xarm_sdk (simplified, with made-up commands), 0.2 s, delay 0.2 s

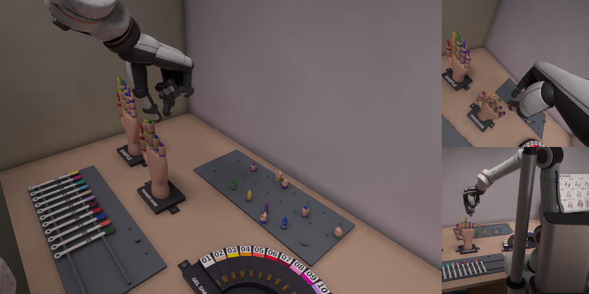R 494 389 259, 5 2 -100, 85 52 6, 1, tips 22 50 176, 23 82 177, 9 62 105, -14 57 94, -30 56 85. Base. Camera 372 -213 548, 34 77 -54, 92 -40 2
arm.set_servo_cartesian([493.5, 388.5, 259.1, 176.8, 0.5, 121.1])
arm.set_gripper_position(5)
arm.move_thumb(22.1, 49.5, 175.8)
arm.move_index(22.9, 81.6, 177.3)
arm.move_middle(8.9, 61.6, 105.0)
arm.move_ring(-14.0, 57.2, 93.5)
arm.move_little(-29.9, 55.8, 84.7)
base.move(0.0, 0.0, 0.0)

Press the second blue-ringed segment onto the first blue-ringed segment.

arm.set_servo_cartesian([572.6, 331.2, 229.7, 176.7, 0.5, 113.8])
arm.set_gripper_position(19)
arm.move_thumb(21.5, 48.5, 176.9)
arm.move_index(22.2, 84.3, 178.6)
arm.move_middle(8.1, 61.6, 105.6)
arm.move_ring(-14.1, 57.3, 92.8)
arm.move_little(-29.6, 55.9, 84.8)
base.move(0.0, -0.1, 0.0)
